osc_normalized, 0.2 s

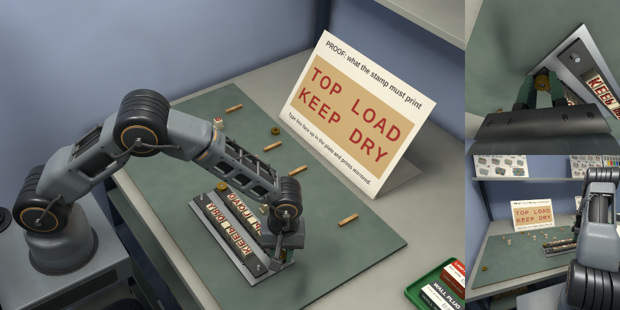R 479 -280 54, 1 0 -100, -82 57 -1, 25. Base. Camera -12 -851 1070, 39 62 -69, 84 -54 0

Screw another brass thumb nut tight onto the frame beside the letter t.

[-0.002, 0.001, 0.000, 0.012, 0.006, -0.622, 0.70, 0.000, 0.000, 0.000]
